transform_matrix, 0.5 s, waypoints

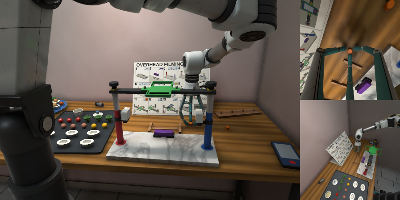R 494 -422 818, 0 0 -100, -100 4 0, 25, tips 0 -20 199, 17 10 199, -15 9 200. Base. Camera -346 -366 1253, 92 15 -35, 14 -99 -5
matrix: -0.037 -0.999 0.002 0.494 -0.999 0.037 -0.001 -0.422 0.001 -0.002 -1.000 0.818; gripper: 0.025; thumb: 0.000 -0.020 0.199; index: 0.017 0.010 0.199; middle: -0.015 0.009 0.200
base: 0.000 0.000 0.000

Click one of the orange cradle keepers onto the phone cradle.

matrix: -0.037 -0.999 0.004 0.494 -0.999 0.037 -0.002 -0.422 0.002 -0.004 -1.000 0.815; gripper: 0.000; thumb: 0.000 -0.012 0.199; index: 0.009 0.005 0.199; middle: -0.005 0.003 0.200
